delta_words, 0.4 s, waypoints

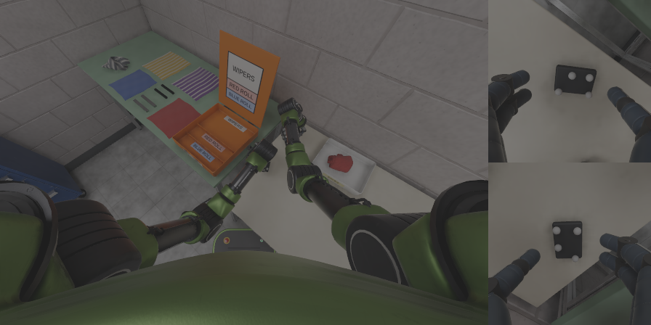R 274 760 572, 2 100 0, -99 2 -14, 67, tips 0 -43 145, 12 42 147, -12 41 147. L 99 761 413, 1 100 3, 22 -3 97, 87, tips 0 53 146, 12 -52 146, -12 -51 147. Base. Head 0 62. Camera 1644, 0 88 47, 100 0 0

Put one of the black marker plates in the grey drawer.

R right 7 down 16 away 19 cw 6 tipleft 1 open 1t500500500i500500500m500500500 L right 23 down 13 away 6 tipnear 2 cw 2t500500500i500500500m500500500 B500500500 E500500
